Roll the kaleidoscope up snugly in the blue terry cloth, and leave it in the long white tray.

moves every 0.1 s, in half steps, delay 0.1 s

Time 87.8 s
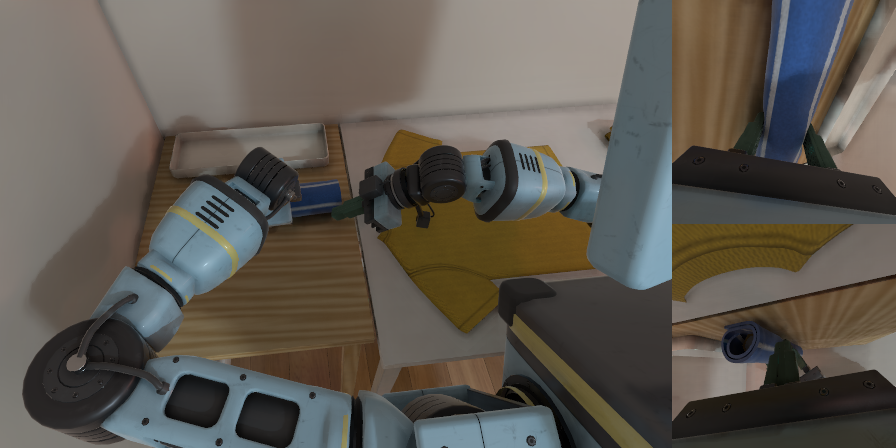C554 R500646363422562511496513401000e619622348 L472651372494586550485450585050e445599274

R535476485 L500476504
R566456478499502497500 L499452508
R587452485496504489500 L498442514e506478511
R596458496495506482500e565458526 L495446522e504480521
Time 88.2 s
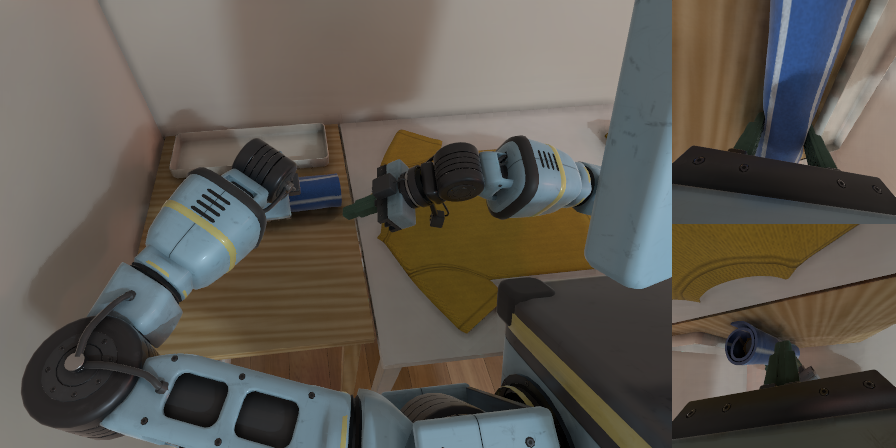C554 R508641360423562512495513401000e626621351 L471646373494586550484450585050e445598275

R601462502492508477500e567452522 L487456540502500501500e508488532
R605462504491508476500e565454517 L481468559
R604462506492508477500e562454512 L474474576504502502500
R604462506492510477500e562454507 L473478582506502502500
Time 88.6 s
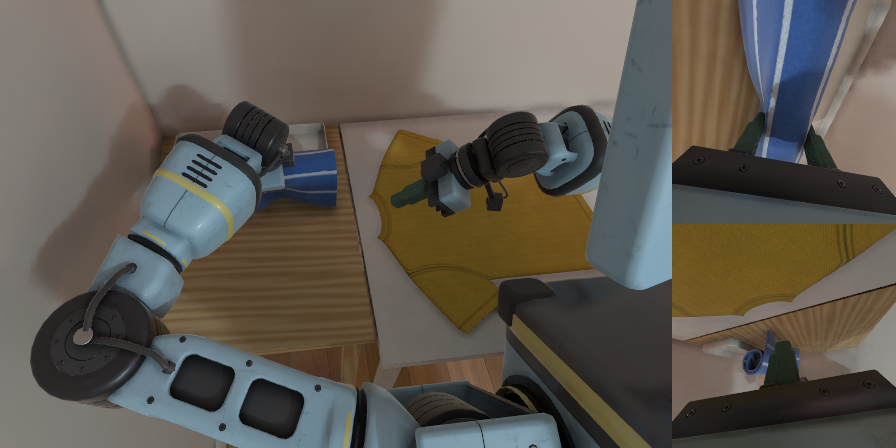C554 R529632360433573512491509401000e641611356 L469636382494586550485449585050e447594282

R604462506493510475500 L471484581506502502500
R594466504494508478500 L472490579506502502500
R556480502495506487500 L473496578506502502500
R519494502498502495500 L475502574505500504500
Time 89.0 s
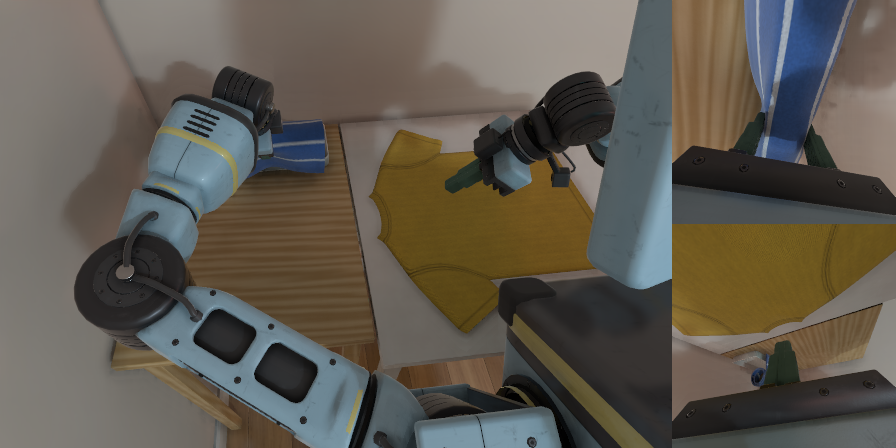C554 R552624361447584513485506401000e654602357 L462633400494584553487447584050e453591295

L475506572
L477506573504502502500
L477506573506502502500
L478506565
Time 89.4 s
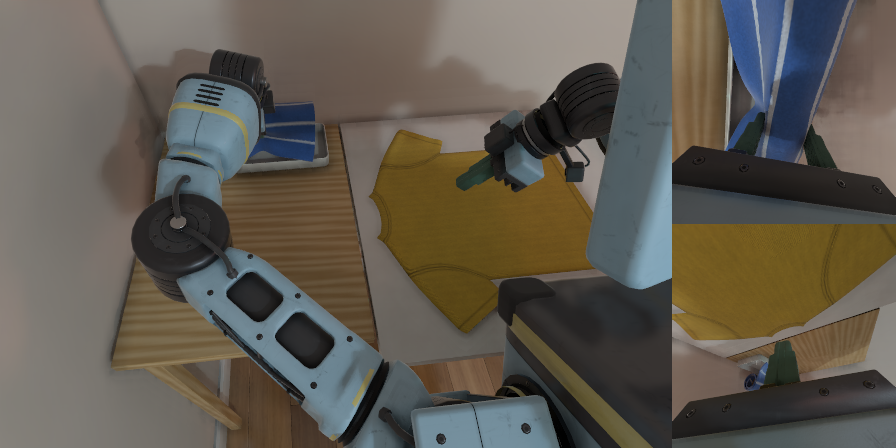C554 R554623362449585513485506401000e655601357 L457634416494583555489444582050e461592309

L486504538
L495500511502500501500
hold
hold
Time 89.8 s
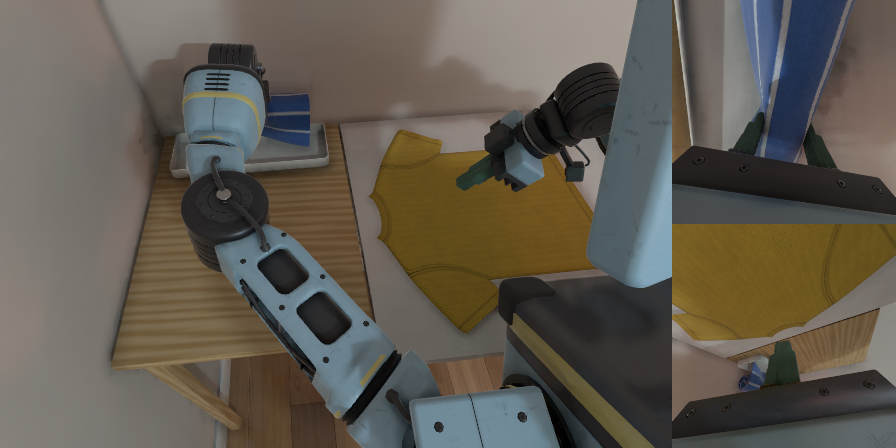C554 R554623362449585513485506401000e655601357 L454635425493582557490443581050e469594318

L500500500
hold
hold
hold
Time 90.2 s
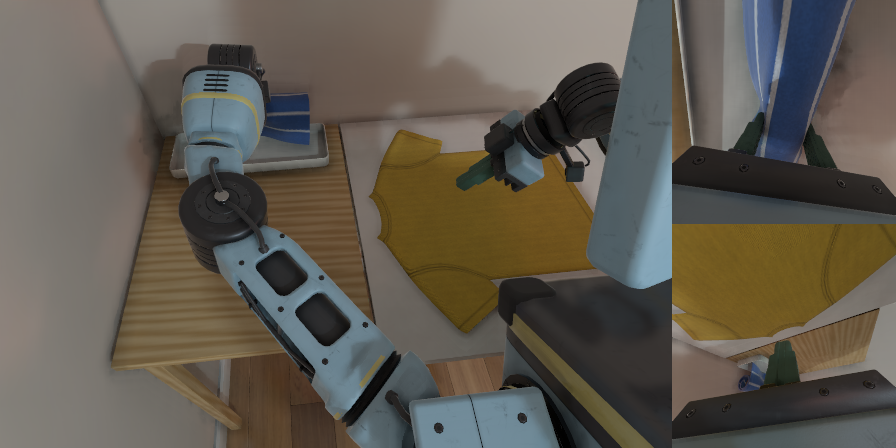C554 R554623362449585513485506401000e655601357 L454635425493582557490443581050e468594318

hold
hold
hold
hold
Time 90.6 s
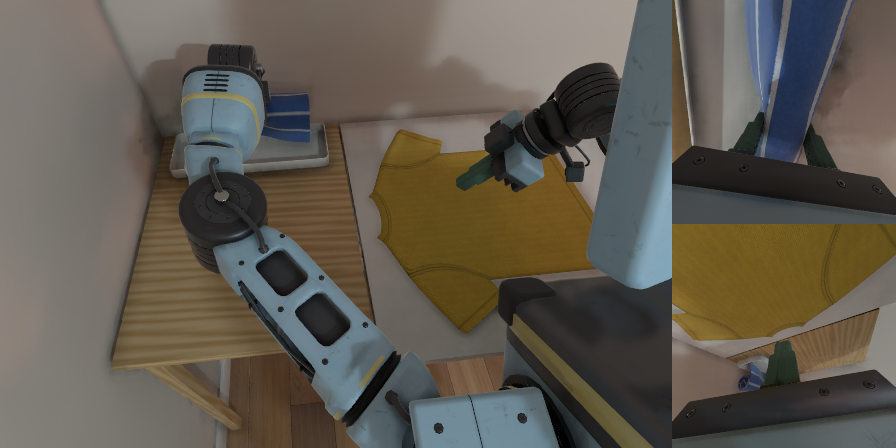C554 R554623362449585513485506401000e655601357 L454635425493582557490443581050e468594318

hold
hold
hold
hold
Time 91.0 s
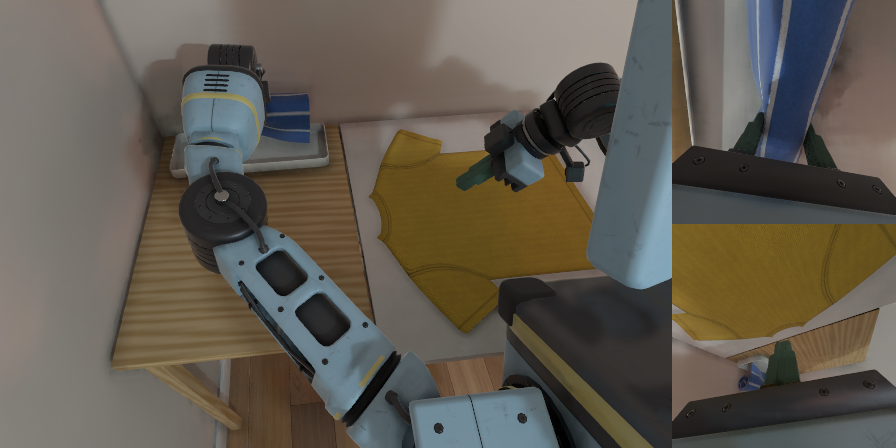C554 R554623362449585513485506401000e655601357 L454635425493582557490443581050e468594318

hold
hold
hold
hold
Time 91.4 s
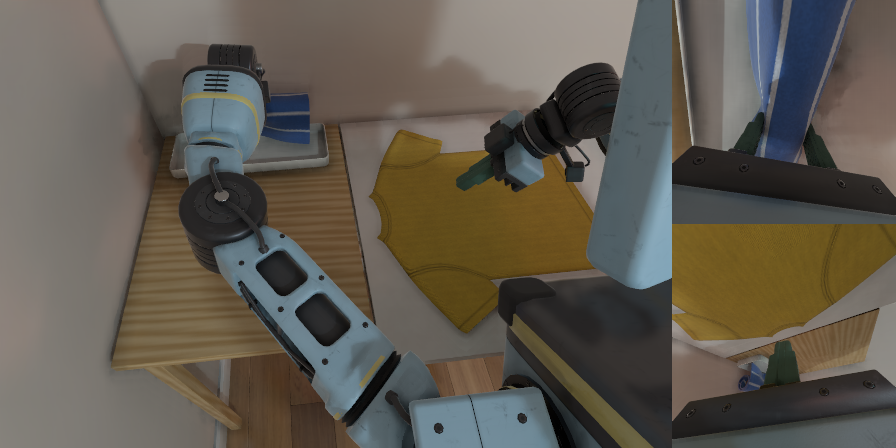C554 R554623362449585513485506401000e655601357 L454635425493582557490443581050e468594318

L498512510502502501500
L498524514503502503500
L502530496
L504526471497500501500
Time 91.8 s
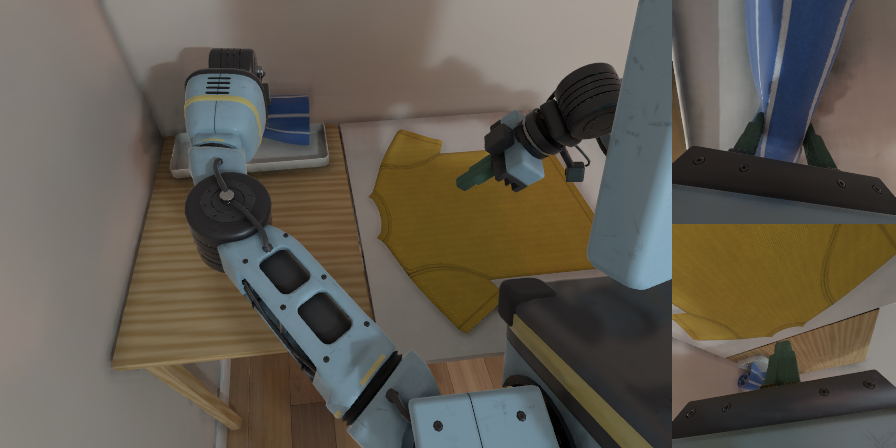C554 R554623362449585513485506401000e655601357 L454637427493581558491442581050e470596319

L504524456490500498500
L504524456482500497500
L503528462475500498500
L504528471468500497500
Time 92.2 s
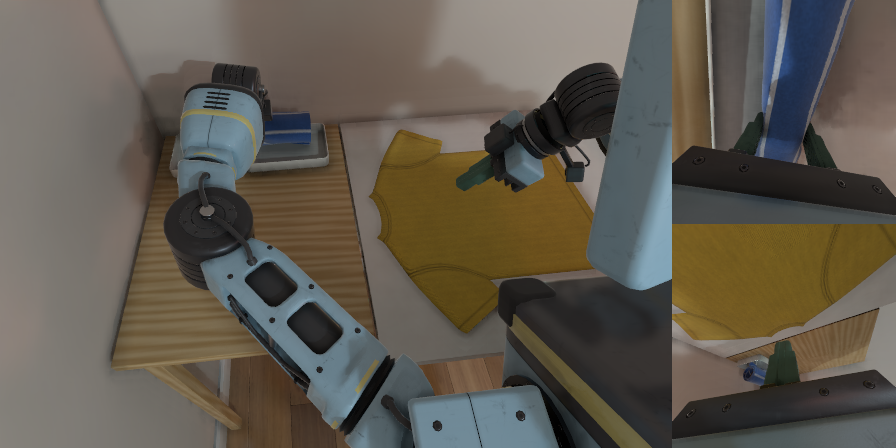C554 R554623361449585513485506401000e655601357 L454643419493585552491448585050e464596314

L503528477467500496500
L503526484469500495500
L502516490479500498500
hold
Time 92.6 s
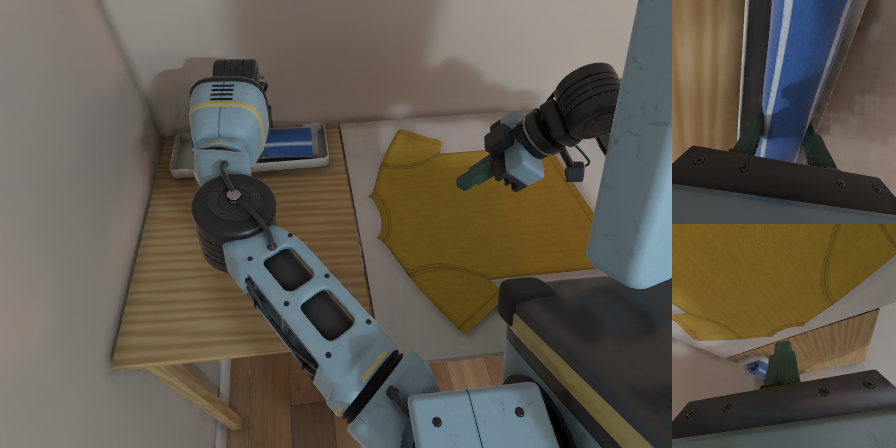C554 R554623362449585513485506401000e655601357 L455650414496595530490469595050e472597321

hold
L498502499
L498502499500500500517
hold
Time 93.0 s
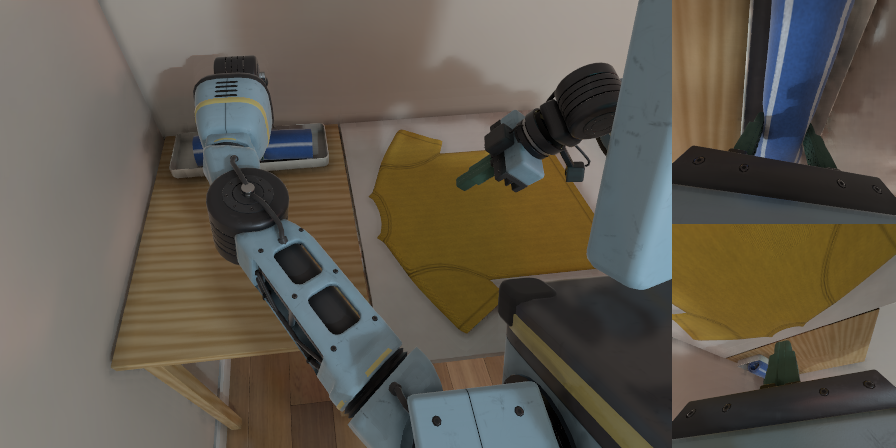C554 R554623361449585513485506401000e655601357 L455650413497596527490472596050e474597323

L499498502
L501496503
L502490501
L501472494
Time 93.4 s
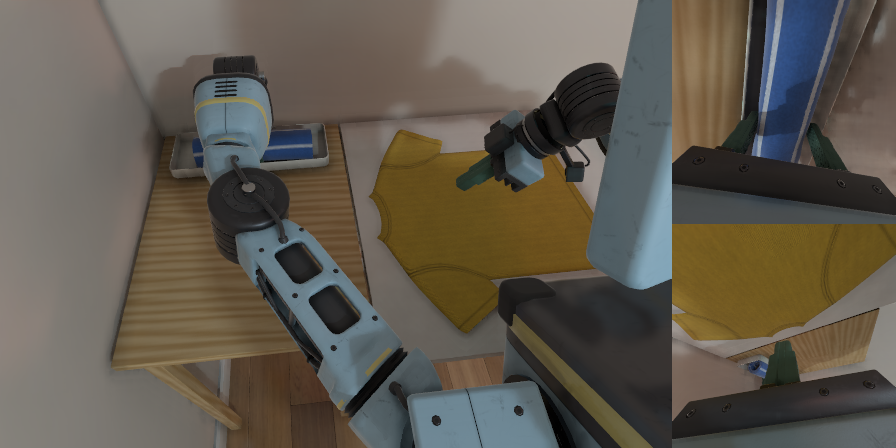C554 R554623362449585513485506401000e655601357 L455650413497596527490472596067e474597323

L499450487
L502442481
Re500498500 L505442474e477462473
L505444454
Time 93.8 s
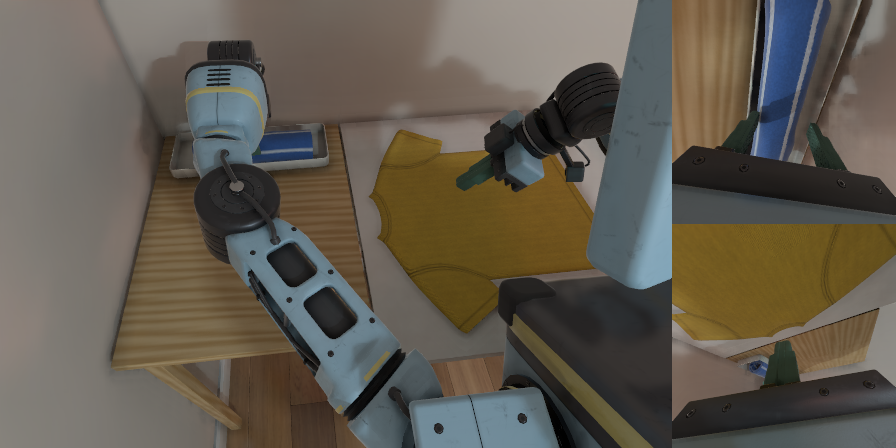C554 R554623361449585513485506401000e655601357 L456641411497596528490472596067e471593320

L507444433
L507444418
L510444411
L511446409
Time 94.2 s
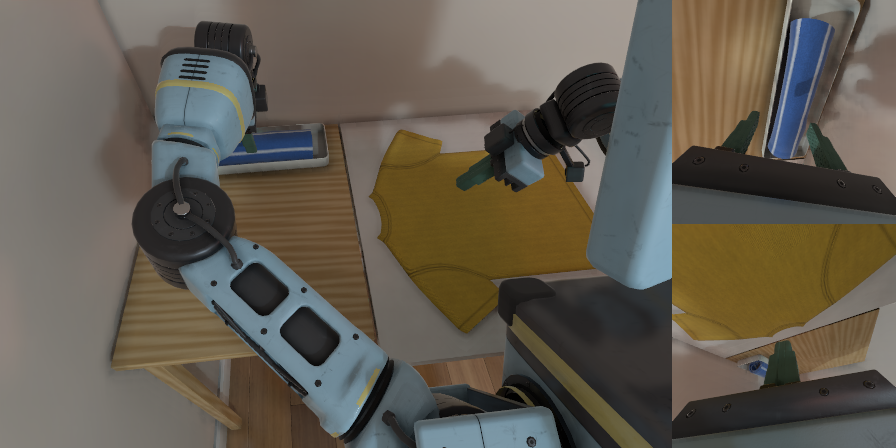C554 R554623361449585513485506401000e655601357 L457628397496596528490472595067e460586306

L510450417
L507468449e480510465
Le494510493
hold
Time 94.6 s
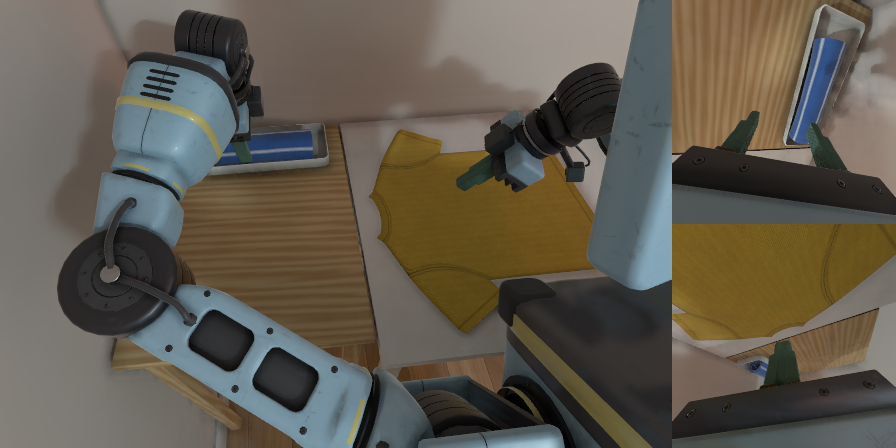C554 R554623361449585513485506401000e655601357 L459617381497596528490472595067e453585292

hold
R500498500500500500540
R500500500500500500540 L498500499
R500500500500500500540
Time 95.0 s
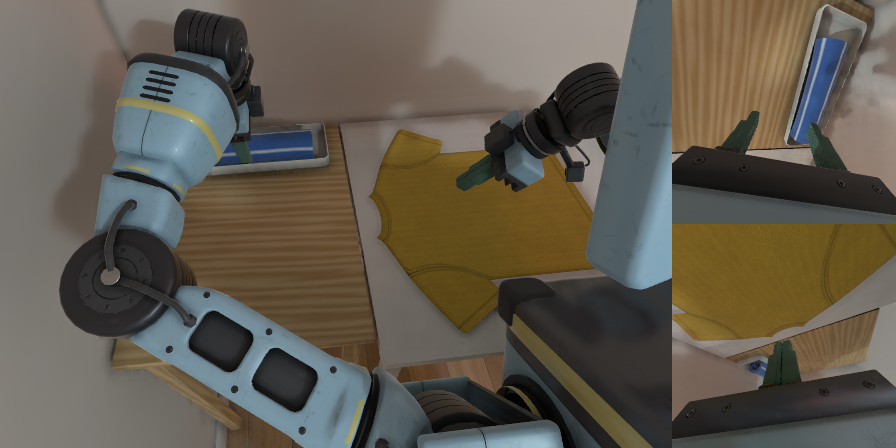C554 R554623362449585513485506401007e655601357 L459618381497596528490472596067e453586292

R500500500500500500538
hold
hold
hold
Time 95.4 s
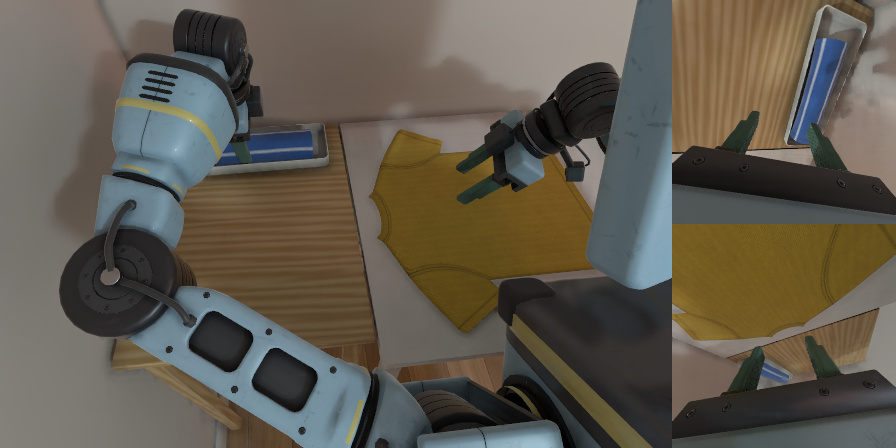C554 R554623362449585513485506401060e655601357 L459618381497596527490472596067e453586292

hold
hold
hold
hold
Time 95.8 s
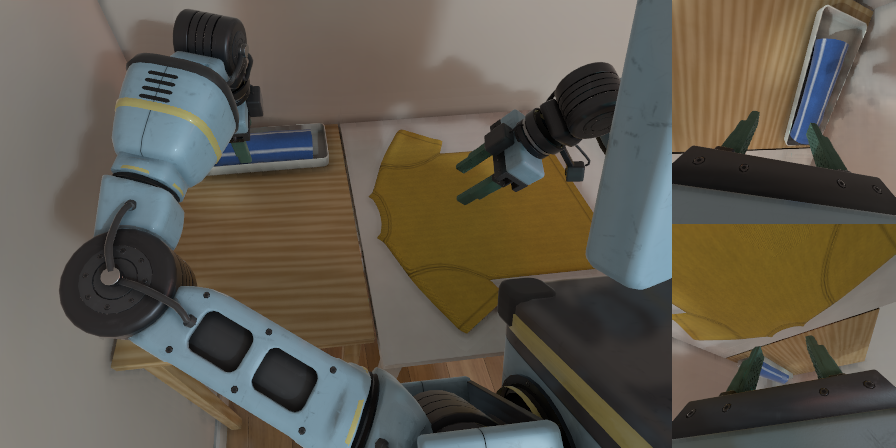C554 R554623362449585513485506401059e655601357 L459618381497596527490472596067e453586292

hold
hold
hold
hold
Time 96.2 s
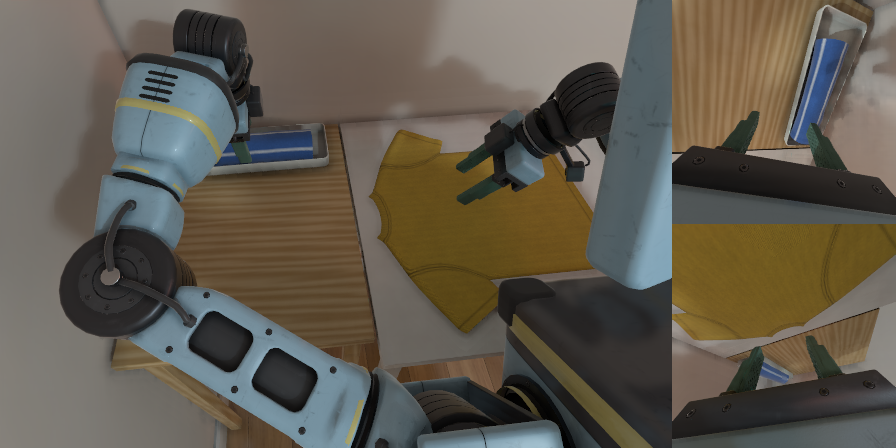C554 R554623362449585513485506401059e655601357 L459618381497596527490472596067e453586292

done
